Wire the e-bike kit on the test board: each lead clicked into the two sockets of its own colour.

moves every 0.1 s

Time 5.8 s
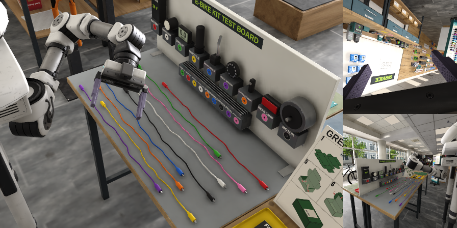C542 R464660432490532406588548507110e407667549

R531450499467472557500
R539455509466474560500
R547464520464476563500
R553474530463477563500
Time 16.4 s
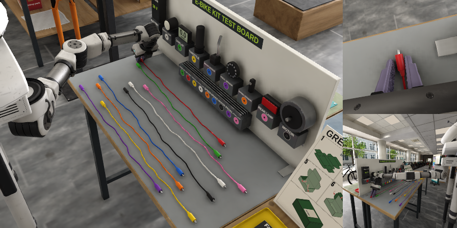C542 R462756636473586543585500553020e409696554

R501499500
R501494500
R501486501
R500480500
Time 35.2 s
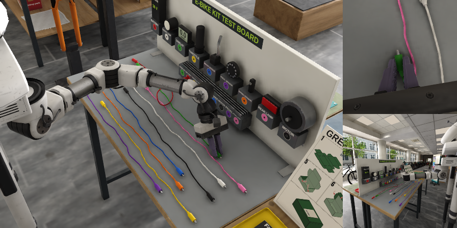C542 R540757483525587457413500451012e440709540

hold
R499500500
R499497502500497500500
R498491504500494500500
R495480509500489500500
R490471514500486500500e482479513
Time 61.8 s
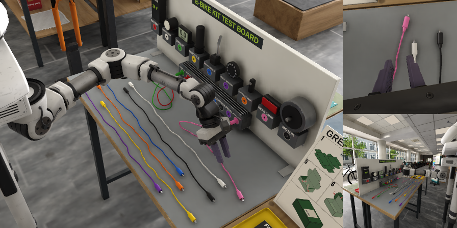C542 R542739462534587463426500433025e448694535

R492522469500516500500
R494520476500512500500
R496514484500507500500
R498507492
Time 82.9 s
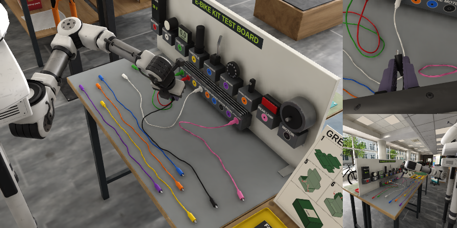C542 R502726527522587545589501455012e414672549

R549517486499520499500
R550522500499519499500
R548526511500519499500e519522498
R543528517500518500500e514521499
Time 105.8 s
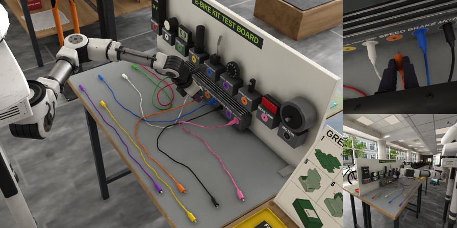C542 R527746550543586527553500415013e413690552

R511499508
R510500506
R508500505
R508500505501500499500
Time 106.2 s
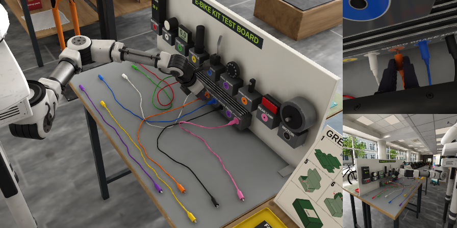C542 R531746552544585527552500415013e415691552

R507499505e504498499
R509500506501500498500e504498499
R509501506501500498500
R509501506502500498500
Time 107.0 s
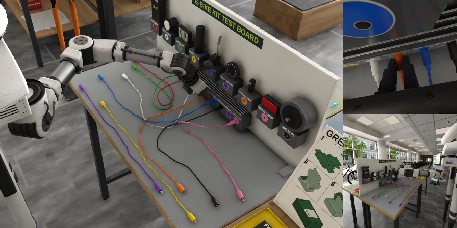C542 R532746553544585528553500415012e417690551

R501501501500500499500
R500500499
R499500499
hold
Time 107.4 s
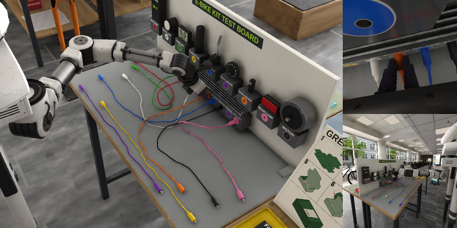C542 R532746553545585528553500415012e417691552

hold
R500500499500500501512
hold
hold
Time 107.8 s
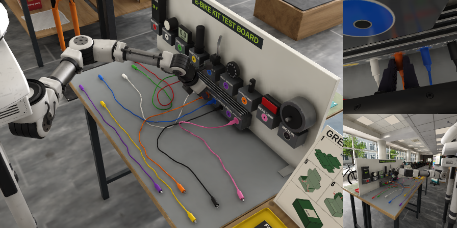C542 R532746553544585528553501415012e417690551

hold
hold
hold
R499500501499501500500
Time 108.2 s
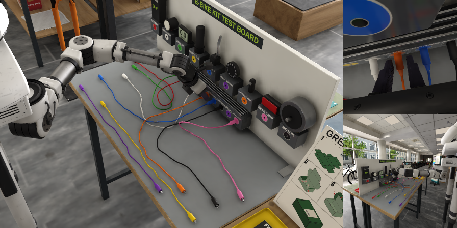C542 R532746553544585528553500415024e417690551

R497496499500503500500
R495491496500506500500
R493483490500511500500
R490478483500515500500
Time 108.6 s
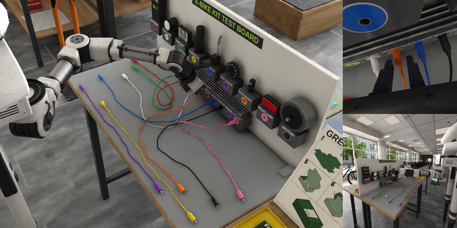C542 R530741551547585523543500410024e414690552

R490481468500518500500e485490502
R491487454500519500500e490493501
R494493444500519501500e497496500
R495495440499518501500e504498499
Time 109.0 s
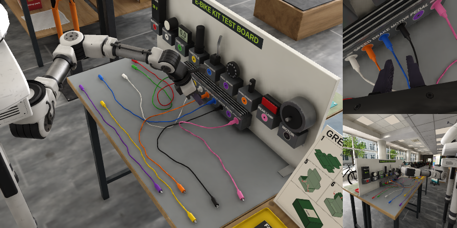C542 R527736532551586510518501402024e410687553

R495497438499518501500e508498498
R495497438500518500500e509499498
R495497438500518500500e512499497
R494498439499518500500e515500496
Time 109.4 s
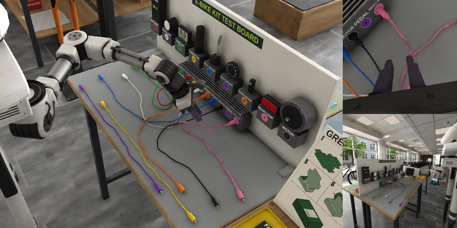C542 R524735507551586497493501400024e413686552

R494499439499518500500e518501495
R494500439500518500500e521502494
R494501439500518501500e525502492
R494501439500517501500e526500491
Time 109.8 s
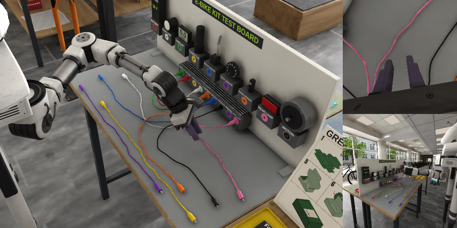C542 R522735482548586485469500405024e421686549

R494501439500517500500e528499489
R494502439500518500500e530501487
R493503439500518500500e532503485
R493504439499518501500e534504482
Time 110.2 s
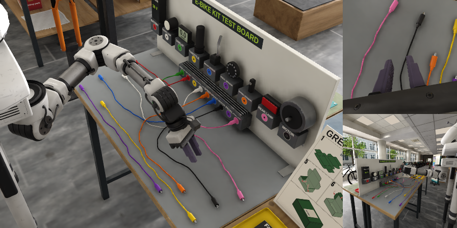C542 R519736458543586474447501415024e434686544

R493504439499518500500
R494505440500517500500
R493507443500517500500
R494511447500517501500e533507474
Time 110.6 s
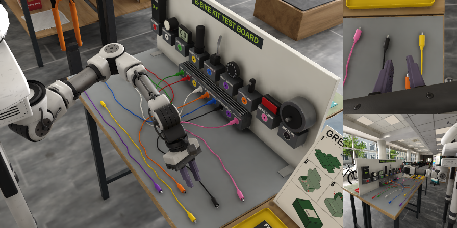C542 R516738437536587465430500429024e448689535

R494518454500516500500e528510476
R495522462500514500500e523511479
R496520473500511500500
R497514483499507500500
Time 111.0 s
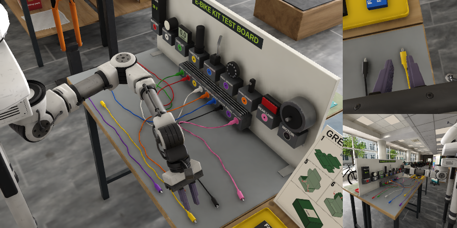C542 R514747420527587459416500445024e458693526

R498507492500504500500
hold
R501500500500500500500
hold
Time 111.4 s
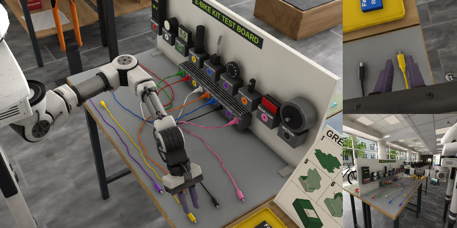C542 R514748419526587458415500447024e459694525

hold
R500504499500500500496
R501509498500500500494
R501513497
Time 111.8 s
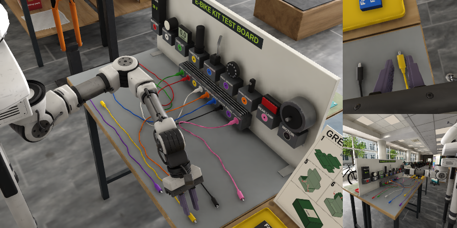C542 R514750418526587458415500447019e459695525

R501514498
R500514499
R501512500
R500510500
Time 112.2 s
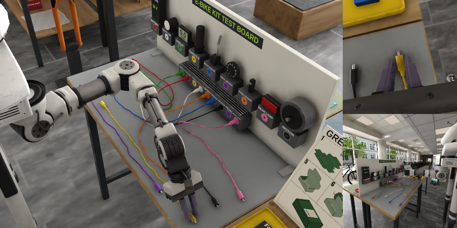C542 R514755418526587458415500447018e460699524

R500509500
R500506500e501498500
Re500498500
R500502500
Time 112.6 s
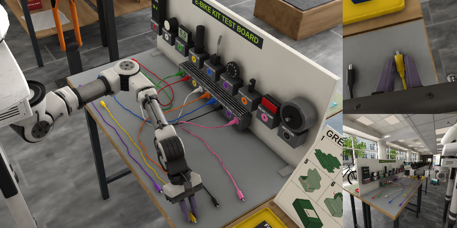C542 R514757418527587458415500447018e460699524

hold
hold
R500502500500499500481
hold
hold
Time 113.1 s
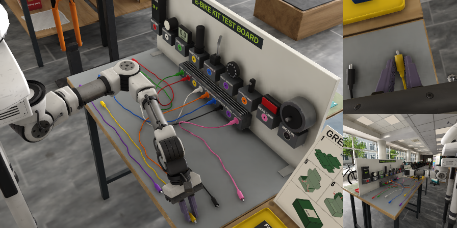C542 R514757418527586458416500446018e460699524

hold
hold
hold
R499501500
R498497502500498501500
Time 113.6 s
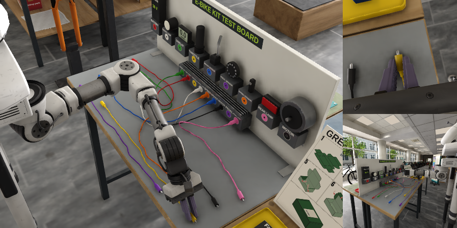C542 R514757418528586458416501446012e460699524

R497491505500495501500
R498479511500489500500
R501470518500485500500e490479510
R512468528500484500500e488478511
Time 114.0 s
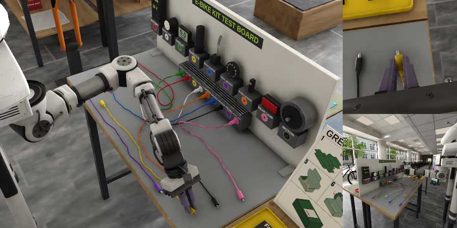C542 R514750422533587462424500435012e457695527

R523471535500484501500e488481510
R532474540500486500500e487486511
R535477542500487500500e488489510
R535478544500487500500e489491509
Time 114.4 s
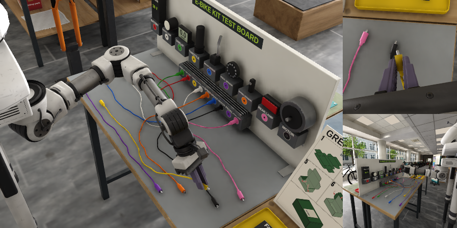C542 R525739437539587469438500421012e452688531

R533479546500487500500e490491507
R528482550501486500500e487490509
R523484553501486500500e485493511
R516487556500486500500e481495514
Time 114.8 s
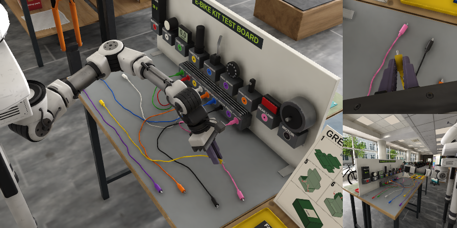C542 R537731457544587477454500411012e447685535

R510490558500486500500e478494515
R504494559500486500500e475495516
R499496559501486500500e474498516
R494499559500486500500e471500517
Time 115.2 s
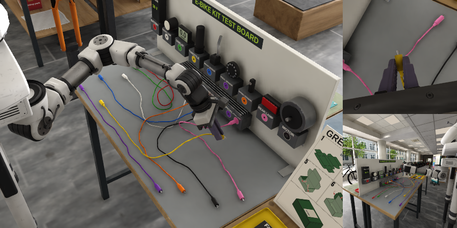C542 R539728480548587486472500404012e438683541

R491501559500487500500e468500517
R489502559500487500500e469500515
R487503558501487500500e468501514
R485503557501487500500e469500512
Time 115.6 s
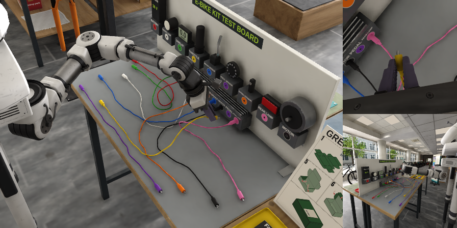C542 R535729504550587495491500400012e425684548

R483504557500487500500e469502511
R481505557500487500500e468503510
R479506556500487500500e468503509
R477507555501487500500e470502507
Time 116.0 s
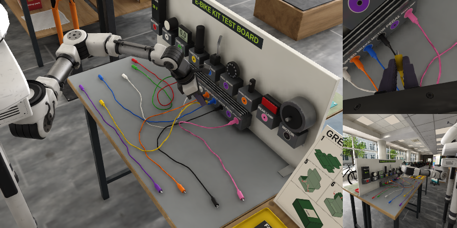C542 R528731527550587504509500400012e412685552

R475508553501487500500e469502506
R472510551500488500500e469505505
R471511550500488500500e469505504
R471513550500487500500e470506503
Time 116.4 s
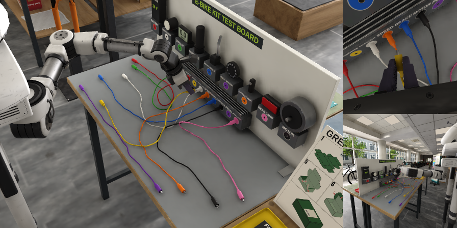C542 R517734548548587513526500403012e399686554

R473516547500485500500e475508502
R484521541500484500500e490507501
R496524532500484501500
R504521520500487501500
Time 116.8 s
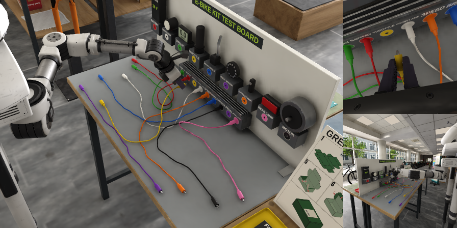C542 R510742565544587523546500411012e394689555

R506515510501491500500
R504507504501495500500
hold
R501500500500500500500
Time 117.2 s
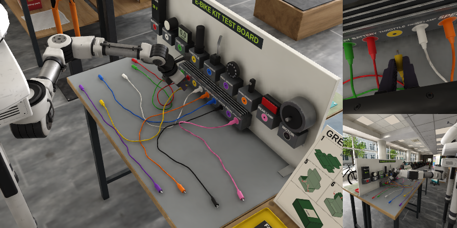C542 R512746568542587527553501415012e397691555

hold
hold
hold
R502500502
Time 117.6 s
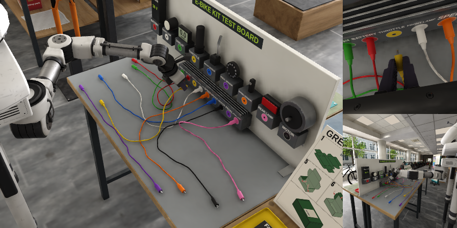C542 R512746568542587527553501415012e397691555

R506500504499500500500
R510500506499500501500
R512501508
R511501508
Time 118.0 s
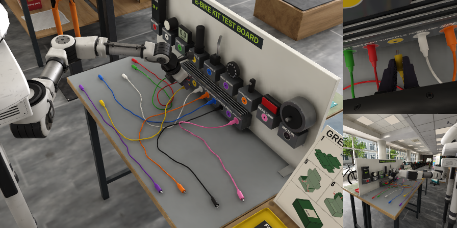C542 R516746570541587526553500415012e401692555

R510500506
R509500505
R508500505
R507500505e508499499
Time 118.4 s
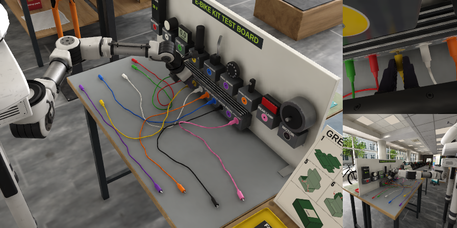C542 R519746572541587526553500415012e404693554

R509500506501500498500e506497499
R510501507e505499499
R511501508502500497500e505502499
Re504503500
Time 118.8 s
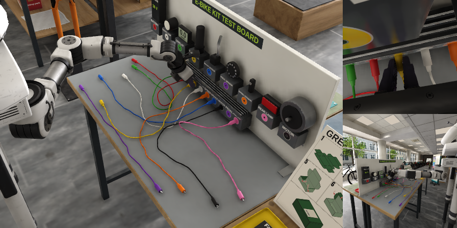C542 R520746573541587526553500415012e406692554

hold
R505501504
R502501502501500498500
R500500501500500499500
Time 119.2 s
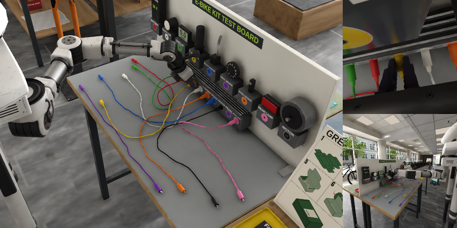C542 R521746573542587526553500415012e406692554

R499500500500500500500
hold
R499500500
R499500500500500501500
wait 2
R499500500500500500513
hold
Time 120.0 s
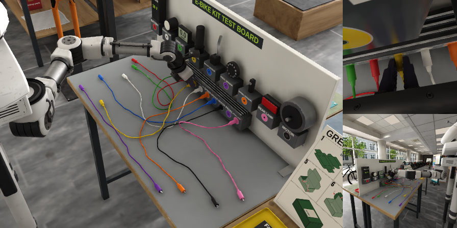C542 R521746573542587526553500415012e405692554

hold
hold
hold
hold
R499498499500498500500
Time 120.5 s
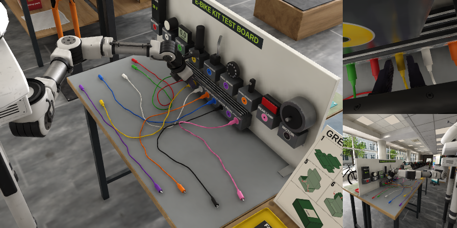C542 R520746573541587526553500415025e405692554

R497494498500496500500
R492487497500492500500
R486481496500487500500
R476479497500483500500
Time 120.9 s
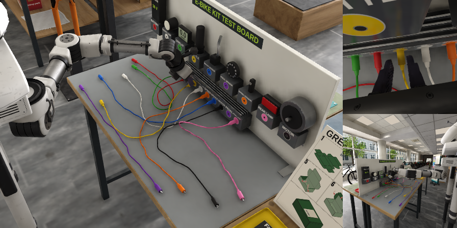C542 R518743572539587529559500420025e404689554

R464483500500481500500e478481500
R452489503500480500500e468483500
R445493505500479500500e463485499
R443495506500479500500
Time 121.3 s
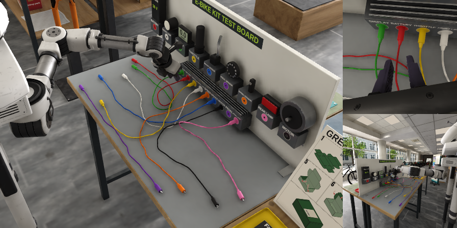C542 R500736573529587540581500441025e392682554

R442497506500480501500
R441498506500480501500e460491494
R441498506499480500500e460491492
R441499506499480500500e461494491
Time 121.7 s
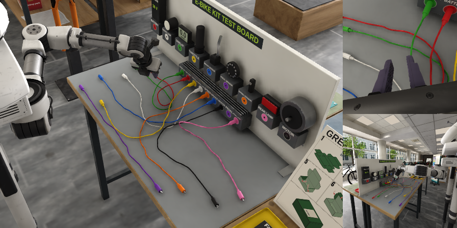C542 R476735575517587547594500466025e375679552

R441499505500480500500e462494489
R441501505500479501500
R441502505500479501500
R441503505500480501500e464498485
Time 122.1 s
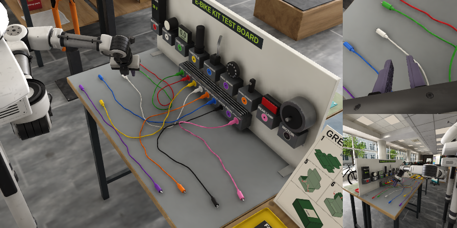C542 R452735578503587550600500494025e360678547

R441503504500480500500e465498483
R441504504500480500500e465497481
R442504504500480500500e466499480
R443507504500480501500e468500480
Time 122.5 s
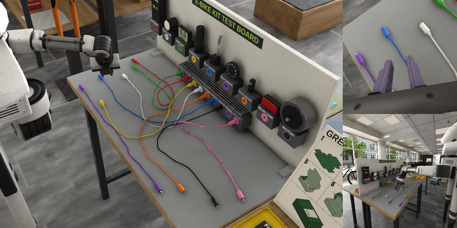C542 R428737580489587549598500522025e345677540

R446510503500480501500e471502481
R451516503500481501500e476506484
R458521503500483500500e481509487
R467521502500487500500
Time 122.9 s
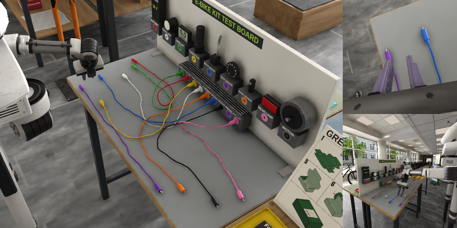C542 R408743581477587544588500547025e335679533

R477517501500491500500
R488510500500495500500
R496505500
hold
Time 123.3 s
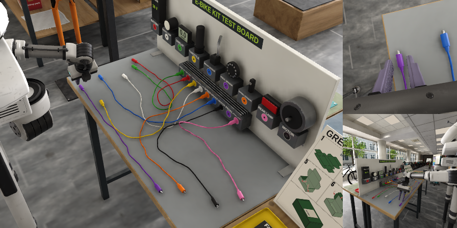C542 R402748581473587542584500554025e332682531

R500500500
hold
R500500500
R499505501500500501500
R498510502501500501500
R497517503
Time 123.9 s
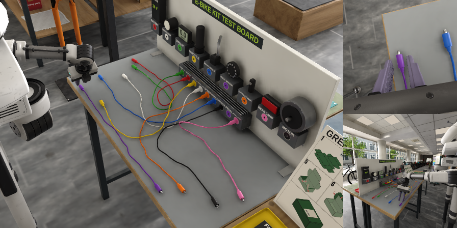C542 R402749581473586542584500554025e332683532

R497520502501500501500
R499518501e502506503
R500512500
R500506500
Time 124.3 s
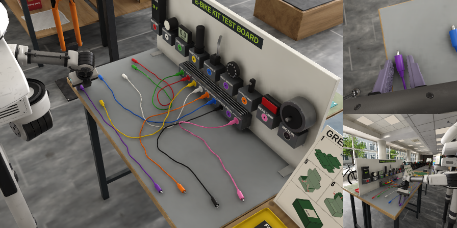C542 R401756582472585543584500554025e332686533

R500503500
hold
hold
R500502500500500500475
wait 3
